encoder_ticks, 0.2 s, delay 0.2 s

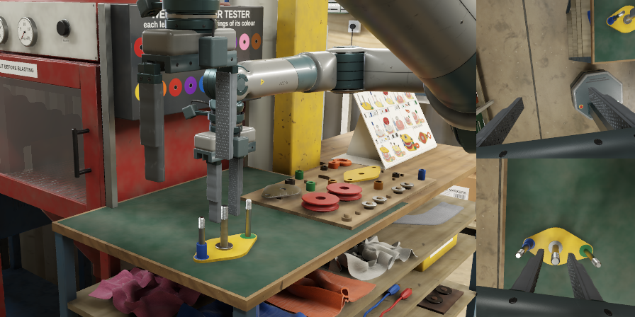R joints 87 3 -90 83 -93 89 -95, 592 101 80, 0 0 -100, -8 -100 0, 46. L joints -10 116 23 125 118 -84 42, 408 419 282, 0 0 -100, 0 -100 0, 128. Torso joints 732. Base. Camera -68 985 474, 56 -79 -25, -81 -58 2
3042,2081,1020,2997,991,3061,971,46,1939,3370,2310,3476,3389,1087,2523,128,732,0,0,2048

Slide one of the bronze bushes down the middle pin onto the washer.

3085,2208,1053,3110,1035,3101,957,46,1938,3372,2312,3476,3390,1088,2523,128,732,0,0,2048
